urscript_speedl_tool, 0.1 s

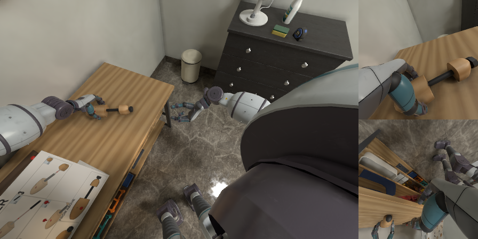R -31 690 399, -100 -2 1, -2 87 -50, 29, tips 21 24 153, 22 92 155, 9 55 93. L -486 725 433, 12 99 0, 5 0 -100, 75, tips 22 -11 153, 30 -105 155, 6 -107 155. Base. Camera 749, 0 89 46, 100 0 0

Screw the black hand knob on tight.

speedl(in_tool([0.023, -0.002, 0.000, 0.04, 0.07, -0.09]), a=5) # right
rq_move(193) # right
set_thumb([0.000, 0.000, 0.000]) # right
set_index([0.000, 0.000, 0.000]) # right
set_middle([0.000, 0.000, 0.000]) # right
speedl(in_tool([0.031, -0.029, 0.004, 0.00, 0.00, 0.00]), a=5) # left
rq_move(126) # left
set_thumb([0.000, 0.000, 0.000]) # left
set_index([0.000, 0.000, 0.000]) # left
set_middle([0.000, 0.000, 0.000]) # left
set_base([0.000, 0.000, 0.00])
